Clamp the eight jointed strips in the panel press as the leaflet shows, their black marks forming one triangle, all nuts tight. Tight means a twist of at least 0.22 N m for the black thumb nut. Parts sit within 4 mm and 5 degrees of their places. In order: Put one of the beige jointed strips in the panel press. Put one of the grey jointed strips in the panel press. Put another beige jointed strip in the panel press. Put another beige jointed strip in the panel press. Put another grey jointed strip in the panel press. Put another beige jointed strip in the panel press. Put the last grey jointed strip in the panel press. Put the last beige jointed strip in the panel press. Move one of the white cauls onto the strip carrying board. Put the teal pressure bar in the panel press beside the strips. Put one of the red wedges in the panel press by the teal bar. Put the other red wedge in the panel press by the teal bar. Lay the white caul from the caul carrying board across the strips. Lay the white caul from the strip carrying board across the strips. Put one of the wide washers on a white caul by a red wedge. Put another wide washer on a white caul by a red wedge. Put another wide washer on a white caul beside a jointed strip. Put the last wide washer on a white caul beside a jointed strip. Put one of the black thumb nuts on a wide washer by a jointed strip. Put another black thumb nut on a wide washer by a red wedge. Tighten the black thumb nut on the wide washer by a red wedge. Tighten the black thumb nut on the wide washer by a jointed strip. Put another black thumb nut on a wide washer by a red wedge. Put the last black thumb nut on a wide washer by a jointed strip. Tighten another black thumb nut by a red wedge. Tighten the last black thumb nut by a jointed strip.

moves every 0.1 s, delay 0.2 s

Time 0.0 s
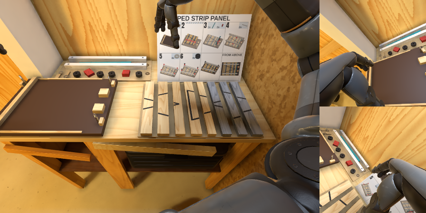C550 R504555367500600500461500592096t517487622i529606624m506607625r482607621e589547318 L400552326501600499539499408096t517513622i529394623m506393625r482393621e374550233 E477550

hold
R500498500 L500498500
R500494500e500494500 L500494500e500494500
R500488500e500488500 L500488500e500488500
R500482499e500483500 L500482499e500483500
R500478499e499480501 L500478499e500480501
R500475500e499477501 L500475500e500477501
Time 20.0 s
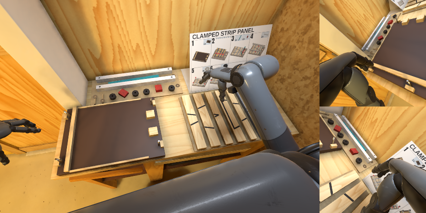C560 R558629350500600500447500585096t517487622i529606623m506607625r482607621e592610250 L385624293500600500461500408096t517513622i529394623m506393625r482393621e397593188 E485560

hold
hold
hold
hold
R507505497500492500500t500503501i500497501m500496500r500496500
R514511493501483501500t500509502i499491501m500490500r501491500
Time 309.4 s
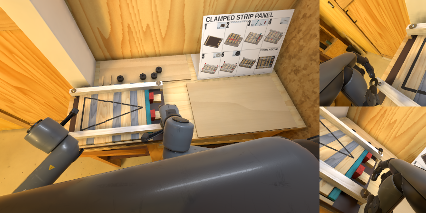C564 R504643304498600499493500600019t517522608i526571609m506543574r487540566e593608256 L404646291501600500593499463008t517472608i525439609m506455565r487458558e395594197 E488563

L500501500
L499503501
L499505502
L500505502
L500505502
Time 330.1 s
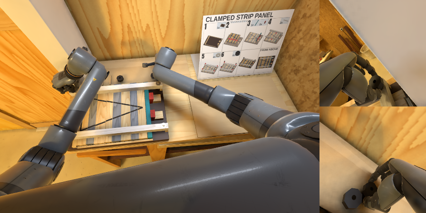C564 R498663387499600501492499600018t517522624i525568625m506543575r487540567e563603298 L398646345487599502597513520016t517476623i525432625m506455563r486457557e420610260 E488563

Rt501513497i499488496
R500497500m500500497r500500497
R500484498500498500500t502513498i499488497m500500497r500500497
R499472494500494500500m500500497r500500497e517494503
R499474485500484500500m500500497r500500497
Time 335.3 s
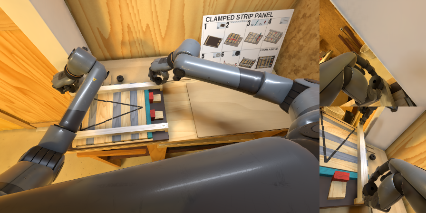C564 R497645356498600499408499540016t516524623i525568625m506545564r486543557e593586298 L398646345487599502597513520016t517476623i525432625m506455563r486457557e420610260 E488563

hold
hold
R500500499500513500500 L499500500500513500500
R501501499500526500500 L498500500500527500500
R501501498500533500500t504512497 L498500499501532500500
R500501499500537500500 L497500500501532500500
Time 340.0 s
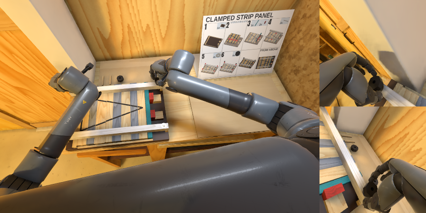C564 R497645356499600500434499575022t517520623i526572625m506543568r487541561e590597289 L398646345485598512593518468022t517480624i526427625m506456565r487458559e410611243 E488563

R500500501499495500500t501504499i500495499m500500499r500500499 L500501500500498501500t500494499i499508498m500500498r500500498
R501500499500511500500t501508498i499491498m500500497r500500497 L498500498500519500500t501491498i499511497m500500497r500500497
R501500498500525500500t501506499i500494499 L497500498500537500500m500500497r500500497
R501500498500533500500t501502500i500497500m500500497r500500497 L497499497500543500500t501489498i499511497m500500497r500500497e460484456
R501500499500537500500t501502500i499495499m500500497r500500497 L497499498501543500500t501489498m500500497r500500497
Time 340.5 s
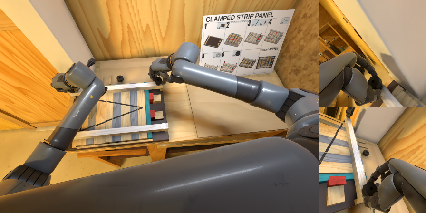C564 R497645356498600499420499560017t517523623i525568625m506544573r487540565e592592292 L398646345482598511594521474016t516476623i526431625m506456573r487460565e411611245 E488563

R500500499500541499500t502504499i500494498m500500497 L497500499501541500500m500500497r500500497
R500500498500545499500t501505499i499493498m500500497r500500497e466526488 L497500500501540500500m500500497r500500497e464467475
R500500498500548499500t501507499i499492498m500500497r500500497 L497500500501539500500
R499500498501551499500i499491498m500500497 L497500500500538500500m500500497r500499497
R498500498501553498500t501507499i499490498m500500497r500501498 L497500501500535500500
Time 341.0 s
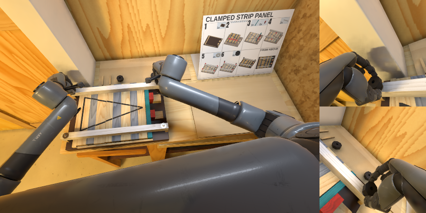C564 R498645356497600500480500598016t516524623i526569625m506544569r487540561e580607284 L398646345495598521550521416016t517476623i525432625m506456568r487460560e391599227 E488563

R498500497500550498500t502506499i500493498e445508503 L497500501501530499500t501492498i499508498r500499499
R498500498500532499500t501502500i500498500m500500501r500500501 L496499500501519499500t501497500i500503500m500500501r500501501
R499500499500508499500t500499500i500501500 L497499500500505500500t500501500i500499500m500500502
R501499500500479499500t500498500i500501500 L501500500500487500500t499501500i500499500
R502500501499456500500t500497500i500501500 L502500499500471500500t499501500i500498500r500500501e526547488
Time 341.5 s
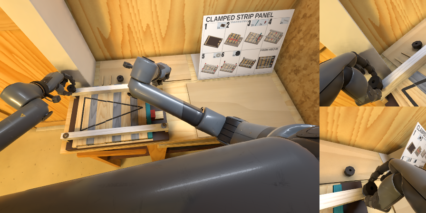C564 R498645355499600502560499580016t516525623i526570625m506544565r487541558e556614283 L398646345507598521497521402017t518477623i526431625m506456565r487459558e377577228 E488563

R502500501499446500500t500497500i500502500 L502499498500462500500t500502500i500497500
R502500501500446501500e556480504 L503498500501459501500t500503500i500497500
R501501502500449501500 L503500500501457501500
R500500502499452501500 L502500500500456500500t500501500e539535527
R499499502499456501500t501499500m500500502r500500501 L502500501500454500500m500500503r500500503
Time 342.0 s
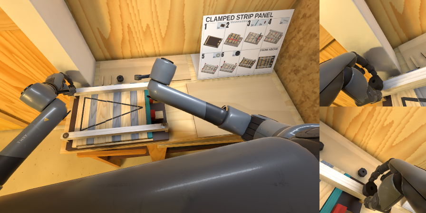C564 R498645356499600501502499600021t516521623i526572625m506544567r487540559e577609284 L397646345499598521538520410021t517479624i526427625m506456567r487460559e390598226 E488563

R499499502500461502500t501503500i500497500m500500508r500500507 L502500502499452501500t500496500i499503500m500500508r500500508
R500500501500465502500t501502500i500498500 L503500502499449500500t500494500i499506500r500500507e546513556
R500499502500470501500t501506499i500494499m500500504r500500504 L504499503499450500500t500499500
R500499502499482500500t501510499i499491498m500500497r500501498 L504499502499467501500t501497499i500502499m500500501
Rt501510498i499490497m500500497r500500497 L502500501499491501500t501494499i500504499m500500498r500500498
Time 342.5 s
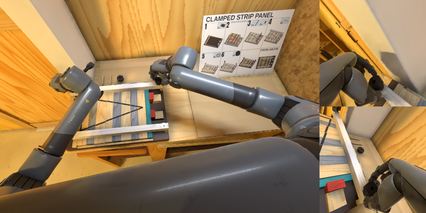C564 R497645356498600499428499569020t516521623i526571625m506543571r487540563e592594292 L398646345483598512593520469021t516480624i526428625m506456572r487460564e413612246 E488563

R500499499500511500500i499491498m500500497r500500497 L498499498500521501500t501491498i499509497m500500497r500500497
R500499498500525500500t500510498m500500497r500500497 L497499497500544500500t501493499i500508498m500500497e460498452
R501499498500533500500t501510498m500500497 L497499496500551500500m500500497r500500497
R500500498501537500500i499490498m500500497r500500497 L497499497501550501500t500491498i500507498m500500497r500500497
R500500499501542500500t503508499m500500497 L497499498501547501500m500500497e457474457
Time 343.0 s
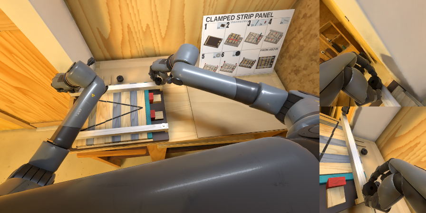C564 R497645356498600498425500566015t516525623i526569625m506544570r487541562e592593292 L398646345482598511595520475017t517477623i525431624m506456572r487460564e412611245 E488563

R500500499500546499500m500500497r500501497 L497499499501545500500t499490498i499509498m500500497r500500497
R500500498500549499500 L497499500501544499500m500500497
R499500498501552499500t502509498m500501498e450521496 L496499501501542499500e460453489
R498500498501555499500r500501499 L496499501500539500500m500500497r500499498
R498500498500552498500t501507499i499493498 L496499501500534500500t500493499i499507499m500500498
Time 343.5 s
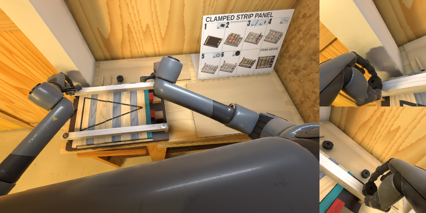C564 R498645356498600500495500600015t516525623i526569625m506544565r487541558e576609283 L398646345497598521541521411016t517476623i526431624m506456568r487460560e390597226 E488563

R498500498500533498500t501502500i500498500m500499500 L496498501501521499500t500498500i500502500m500500501r500500499
R499499499500508499500t500499500i500501500m500499501r500499501 L497498500501505499500t500501500i500499500r500501501
R501500500500479500500t501498500i500501500e525496502 L500499500500487500500t500501500i500498500
R502500501499456500500t501498500i500501500 L502500499500472500500t500502500i500498500
R502500501499446500500t500497500i500502500 L503499499500463500500i500498500e536554492
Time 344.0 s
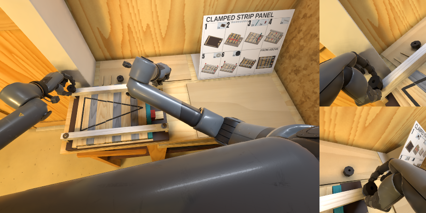C564 R498645355500600502561499579016t515525623i526570625m506544564r486542557e556614282 L398646345507598521496521402017t517477623i526431625m506456566r487459558e377578227 E488563

R502500502500446501500t500497500i500503500 L503498499500459501500
R501501502500449501500t500497500e549475508 L502499500500457501500e541543516
R499500502500452501500i500501500m500500502r500500502 L501500501500455500500
R499499502499456501500m500500506r500499505 L502500502500453500500
R499499502499460501500t501503500i500496500m500500510r500499508 L503500501500451501500t500497500i500503500m500500508r500500508e543521547
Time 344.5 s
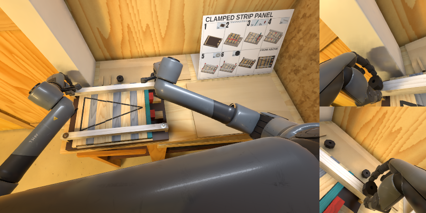C564 R498645356499600500474500596022t516521623i526574625m506544565r487541558e581606285 L397646345493598520557520421021t517479623i526427625m506456567r487460559e394602227 E488563

R500499501500465502500t501505500i500494500r500499507 L504500502499449501500t500500501i499505500
R500499501500471501500i500494500 L504500503499451500500t501500500
R500499502499482501500t500501500i500498499 L504499503499468501500t501496499i500502499m500500501r500499501
R500500501499494501500t500503499i499494498m500500499r500500499 L502499501499490501500t501493499i500505499m500500498r500500498
R500499498500510500500t500508498i499491497m500500497r500500497 L499499498500520500500t500489498i499509497m500500497r500500497e481501479
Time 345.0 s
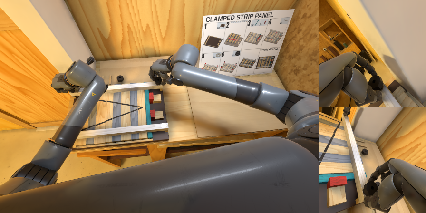C564 R497645356499600499418499557017t517523623i526571625m506543575r487540566e593591294 L398646345481598507598519496019t516479624i526431625m506456575r487460567e418612252 E488563

R500499497500525500500t501510498i499491498 L497499497501544500500t501491498m500500497r500500497
R500499497500533500500i499490498m500500497r500500497 L497499496501551501500t501489498i499509498m500500497r500500497
R500499498500537500500m500500497r500500497 L497498497500550501500m500500497r500500497e454481449
R500499498500542499500t503507499m500500497r500500497 L497499498500548501500m500500497r500500497
R500499498501546499500m500500497r500500497 L496499499501546500500m500500497r500500497
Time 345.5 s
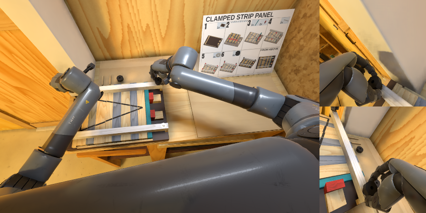C564 R498645356498600499434500575015t515525623i526569625m506544572r487540564e591596290 L398646345484598514588520457016t518476623i526431624m506456571r487460563e408611239 E488563

R499499498501549499500m500500497r500500497 L496499499501544499500e458461477
R499499498501552499500e449521496 L496499500501542499500t500490498m500500497r500499497e458452489
R498499498500555499500m500500497r500501498 L496499501501539500500
R497499498500552499500 L496499501501533500500
R497499497500533498500t502509498m500500497r500501498 L495498501501519499500m500499498r500499499
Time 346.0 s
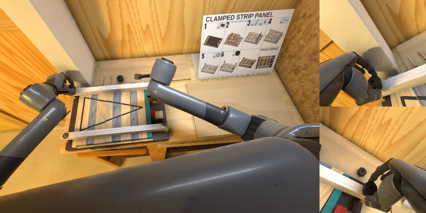C564 R498645356498600501515500599015t516525623i526569625m506544568r487540559e571611283 L398646345500598521526520406016t517476623i526431625m506456567r487459559e385592225 E488563

hold
R499499499 L497498500500501500500
R499499499500500500500m500501499r500502499
L497499501
Rt502506499i499492498r500501500 Lt500493498i500507498r500499500
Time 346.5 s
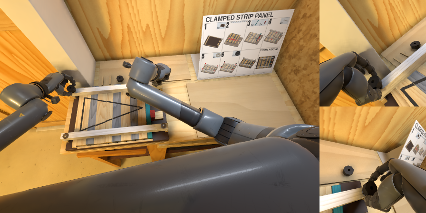C564 R498645355500600501561499579015t516525623i526569625m506544564r487541557e554614283 L397646345508598521496521402017t518476623i526431625m506455564r487458557e377578227 E488563

Rt501502500i500497500r500499500 Lt500497500i500502500r500499500
R499499500500497500500t500499500i500501500m500499501r500498501e505499503 L498499500501499500500t500501500i500499500r500501500
R500499500500480500500t500499500i500501500e525497502 L499499500500487500500t500501500i500499500r500501500
R501499501500460500500t500498500i500501500 L501500500500473500500t500502500i500498500
R502500501500452501500t500497500i500502500 L503499499500463501500t500502500i500498500e537554492
R502500502500451501500t500497500i500502500 L503498499500459501500t500502500i500497500
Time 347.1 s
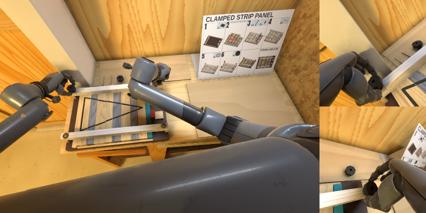C564 R498645355500600501551499586017t516524623i526571625m506544564r487541557e559613283 L398646345506598521503521402019t518478624i526429625m506455564r487458557e379582226 E488563

R502500502499453501500 L503499500500457501500
R501500502499456501500t500498500m500500503r500500503e541475510 L502501500500455500500e542537526
R499499502500459501500m500500506r500499505 L502500501500454500500t500501500m500501503r500501503
R499499502500462501500t501503500i500496499m500500510r500499509 L503500502499452501500t500497500i500503500m500501511r500502510
R500499502500466501500t501505500i500494499 L504500503499449501500t499495500i499505500e545512556
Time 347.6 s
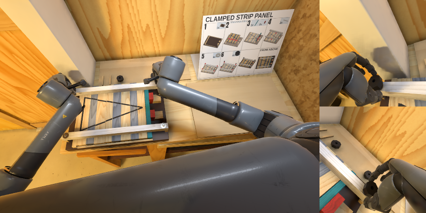C564 R497645356499600500466500594022t516521623i526574625m506544565r487541558e583604286 L397646345491598519569520431023t517480623i526426625m506455564r487458557e400607230 E488563

R501499502500472501500 L504500503499451500500t499500500
R501500502499482501500t500501500i500499500 L504499502499468501500t500499500i500501500
R500500501499494501500t501504499i500496499m500500499r500500499 L502500501499491501500t501496499i500504499m500500499r500499499
R500499499500511500500t500507498i499492498m500500497r500500497 L498500499500520500500t501491499i499508498m500500497r500500497
R500499497500525500500t500509498i499492498 L497499497501543500500t501490498i499510497e463499452
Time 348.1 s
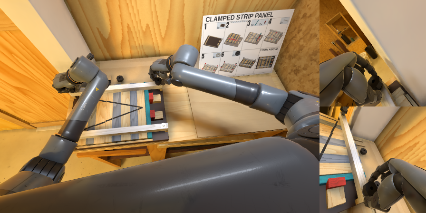C564 R497646356498600499421499561017t517523623i526570625m506543575r487540566e592592293 L399646345480598505598520503020t516478624i526429625m506456575r487460567e420612254 E488563

R500499497500532500500t501509498i499491498m500500497r500500497 L497498496501550501500t500492498i499507498m500500497r500500497
R500499498500536500500m500500497r500500497 L497499497500550501500t500491498i499508498m500500497r500500497
R500499499501540499500t503508499m500500497r500500497 L497499498500547500500m500500497r500500497e455475458
R500499498501543499500m500500497r500500497 L497499499501545500500m500500497r500500497
R499499498500546499500e459521494 L497499500501544499500m500500497r500500497
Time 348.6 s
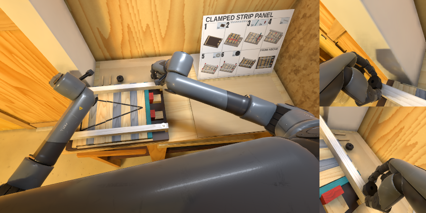C564 R498646356498600499448500586015t515525623i526569624m506544571r487540563e587602286 L398646345485598516583521448016t518476623i526431624m506456571r487460563e404609234 E488563

R499499498500548499500m500500497r500501497 L497499501501543499500
R498499498501550499500 L497500501501539499500m500500497r500499498
R498499498501547499500t502506499i499493499 L496499501501532499500t500494499i499506499m500500498
R498499498500529499500t501502500i500497500m500500501r500499501 L496499501501519499500t500498500i500502500m500500501r500500501
R498499499500507499500t500499500i500501500m500500502r500499502 L497499501501505500500t500501500i500499500
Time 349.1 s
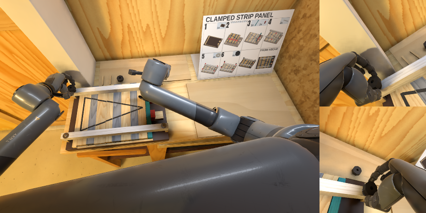C564 R498645356498600501539500592015t516525623i526569624m506544566r487541558e564613283 L398647346503598521512520403016t517476623i526431624m506456567r487460559e383588225 E488563

R500499501500479499500t500498500e524496504 L500499500500488500500i500498500e510519494
R501499501499456500500t500497500i500501500 L502499499500474500500t500501500i500498500
R503500501499447500500t500497500i500502500 L503499499500464500500t500501500i500498500
R502500502500446501500e556480504 L503498499500458500500e543551503
R501500502500449501500 L502498500500456501500
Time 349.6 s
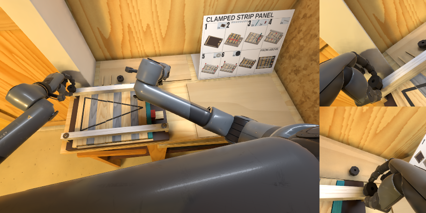C564 R498645356499600501532499595018t516523623i526572625m506544568r487540560e566612283 L398647345504598521514521403019t517478623i526429625m506456567r487460559e383588225 E488563

R500500502500452501500t500498500m500500502r500500502 L502500501500455501500
R499500502499456501500t501498500m500500504r500500504 L502501501500453500500e544528538
R499499502500460501500t501503500i500497500m500500507r500500507 L503500501500450500500t500498500i500502500m500500508r500500507
R500499502500465501500t501505500i500495500 L503499502499448500500t500496500i500504500
R501499501499471501500 L504499503499450500500t501500500m500500506e542501559
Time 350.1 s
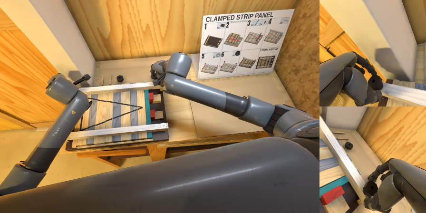C564 R497646356499600499443500582022t516520623i526573625m506543570r487540561e588599288 L398646345488598517581520444021t517479623i526427625m506456567r487460559e406610234 E488563

R500499502499482501500t501501500i500499500 L504499503499468501500t501498500i500501500
R499500501500494501500t501503499i500495498m500500498r500501498 L502499501499491501500t501495499i500504499m500500498r500500499
R500499498500511500500t500507499i499491498m500500497r500500497 L499500498500520501500t500490498i499509498m500500497r500500497
R500498497500525500500t500506499i500495499 L497499497500543500500t500493498i499507498
R500499497500533500500t500502500i500498500m500500497r500500497 L497499496500552500500t500492498i499507498m500500497r500500497e454493444
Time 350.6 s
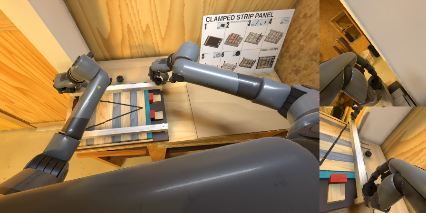C564 R497646356498600499414499552017t517523623i526570625m506544575r487540566e593589294 L399646344480598505598520505018t517477623i526429625m506456575r487460566e422613254 E488563

R500499498500537500500t502502500i500496499m500500497r500500497 L497499497501551501500m500500497r500500497e452483448
R500499499501542500500t502503500i499494499m500500497r500500497 L497499498501548500500t500491498i499508498m500500497
R500499499501546499500t502504499i499493498m500500497r500500497e466528487 L497499499501546500500t500491499m500500497r500500497
R500499498501549499500t502506499i500493498m500500497r500500497 L497499500501545500500
R499499498501552499500t501507498i499492498m500500497 L497499501501543499500m500500497r500499497e455452490
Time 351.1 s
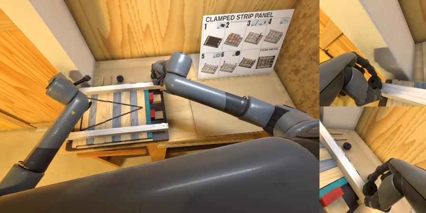C564 R498645356498600499460500592016t516524623i526570625m506544570r487540562e585603286 L398646345490598519567520429016t517476623i526430624m506456570r487460561e401607230 E488563

R498499498500555499500t501507498i499491498m500500497r500501498 L497500502501539499500
R498499498500552499500t501505499i499493499e442509502 L496500502501532499500t501493499i500507499
R498499498501533499500t501502500i500498500m500500501r500500501 L496499501501519499500t501498500i500502500m500500501r500501501
R499499499500509499500t501499501i500501500 L498499501500505500500t500501500i500499500
R501499501500479499500t501498500 L500500500500488500500i500498500
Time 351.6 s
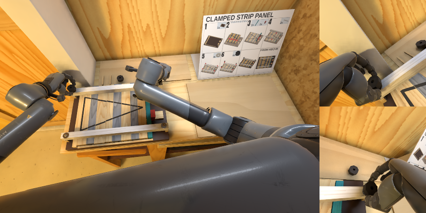C564 R498645356498600501545500589015t516525623i526570625m506544566r487541558e559613283 L398646346505598521506521402016t517476623i526431624m506456566r487459558e380583227 E488563

R501499502500456500500t501497500i500501499e549493501 L502500500500474500500t499501500i500498500m500500501
R502500501500447500500i500502500 L502499499500464500500i500498500
R502500502500446500500t500498500 L502498499500459501500t500501500e544551503
R501500502499448501500 L502499500500456501500
R500500502499452501500t500499500i500499500m500500501 L502499501500454501500i500501500e544535527
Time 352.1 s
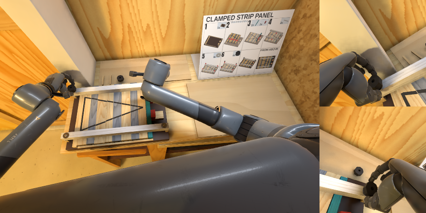C564 R498645356499600501513499599020t517522623i526573625m506544567r487541559e572610284 L398646346501598521528520406020t516478624i526428625m506456568r487460559e388595224 E488563

R499500501500457501500t500498500i500499500m500500504r500500503 L502500501500452500500
R499499501500460501500t500502500i500498500m500500508r500500507 L502500502500450500500t500497500i500501500m500500507r500500508
R500499501499464501500t500504500i499495500 L503500502499448500500t500496500i499504500e545511557
R500499502499470501500 L504499503499450501500t501500500
R500499502500482501500t500499500i500499500 L504499503499467501500i500504500
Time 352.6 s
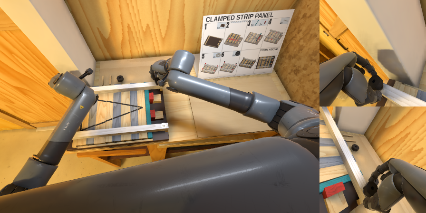C564 R497646356499600500432500574021t517521623i526572625m506543571r487540562e591596290 L398646345485598514590520461020t516479623i526428625m506456569r487460561e412613240 E488563

R500500501500494501500t501503500i500496499m500500499 L502500501499491501500t501496499i500502499
R500499498500511500500t501507499i500493498m500500497r500500497 L499499498500520501500t501492499i500506499m500500498r500500497
R500499497500525500500t501509499i499491498 L498498497501543500500t500489498i499509498m500500497e463500451
R500499497500533500500t501508498m500500497r500500497 L497498496501552500500r500500497
R500499498500537500500t502509498i499489497m500500497r500500497 L497499497500552501500t500489498i499510498m500500497r500500497
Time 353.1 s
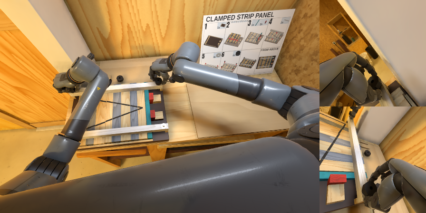C564 R497646356499600499418499557017t517523623i526569625m506544574r487541566e593590293 L399646345480598507598520493017t517476623i526430625m506456574r487460566e421613250 E488563

R500499498500542500500m500500497r500500497e476529484 L497499499500549501500m500500497r500500497e455476457
R500499498501546500500m500500497 L497499499501546500500m500500497r500500497
R499499498501550499500i499490498m500500497r500500497 L496499500501545499500m500500497r500500497
R498499497500553499500e448522496 L496500501501543499500e455452490
R498499498500554499500i499489498m500500497r500501497 L497500502501538499500m500500497r500499497
